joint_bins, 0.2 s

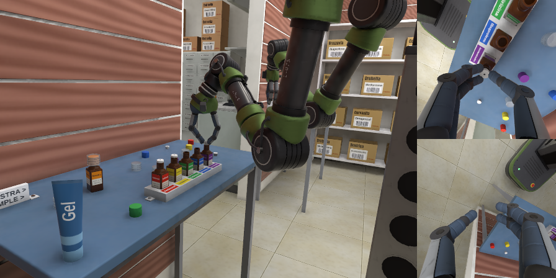R joints 17 20 124 -17 -111 -163, 501 -375 998, -5 5 -100, -70 71 7, 33, tips 0 -25 146, 12 24 146, -12 24 146. L joints -23 4 125 -31 -106 -136, 448 114 894, -7 -4 -100, 81 59 -8, 8, tips 0 12 145, 12 -14 146, -12 -12 147. Torso joints 568. Base. Camera -155 765 1091, 66 -72 -22, -73 -68 4

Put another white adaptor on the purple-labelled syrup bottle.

128 128 128 128 128 128 67 128 128 128 128 128 128 128 128 128 129 125 125 129 134 131 0 128 128 128 128 128 128 128 128 128 128 128 128 128
